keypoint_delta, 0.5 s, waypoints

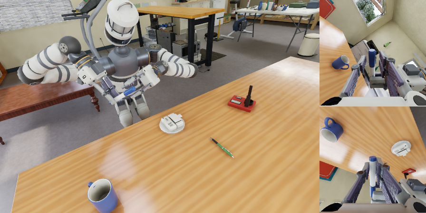R -212 325 521, 50 84 -24, 30 9 95, 15. L -134 288 515, -47 -6 -88, -45 -84 30, 35. Camera 1360, -6 59 81, 99 10 0

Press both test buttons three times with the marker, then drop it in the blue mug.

R500500500504501514495499486 L511502521492482507510515494
